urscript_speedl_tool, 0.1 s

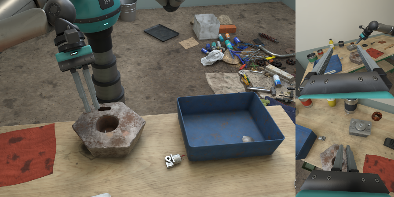R -145 390 415, 28 78 -56, -93 6 -37, 10. L 79 237 756, -26 7 -96, -97 0 26, 80. Camera 1436, -2 66 75, 100 3 0

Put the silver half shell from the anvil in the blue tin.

speedl(in_tool([-0.172, -0.037, 0.062, -0.27, -0.54, 0.17]), a=5) # right
rq_move(224) # right
speedl(in_tool([0.000, 0.000, 0.000, 0.00, 0.00, 0.00]), a=5) # left
rq_move(0) # left
